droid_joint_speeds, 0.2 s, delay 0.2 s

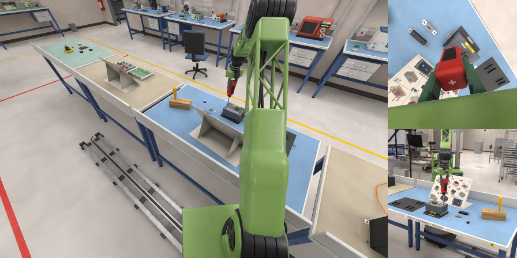R joints 10 47 82 0 51 152, 969 -167 256, 0 0 -100, 31 -95 0, 41. Torso joints 816. Base. Camera 18 189 852, 67 -5 -74, -8 -100 0

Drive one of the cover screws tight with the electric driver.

[0.00, 0.00, 0.00, 0.00, 0.00, 0.00, 0.70, 0.000, 0.000, 0.000, 0.00]
